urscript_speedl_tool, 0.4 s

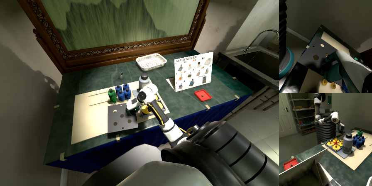R -42 624 352, -1 100 0, -99 -1 -17, 10, tips 16 35 123, 23 61 126, 6 59 124, -10 43 56, -22 42 51. Base. Head -32 49. Camera 745, 0 76 65, 100 -1 0

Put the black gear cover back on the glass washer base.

speedl(in_tool([0.020, -0.135, -0.014, -0.05, 0.00, 0.69]), a=5)
rq_move(254)
set_thumb([0.000, 0.000, 0.000])
set_index([0.000, 0.000, 0.000])
set_middle([0.000, 0.000, 0.000])
set_ring([0.000, 0.000, 0.000])
set_little([0.000, 0.000, 0.000])
set_base([0.000, 0.000, 0.000])
set_head([0.00, 0.00])
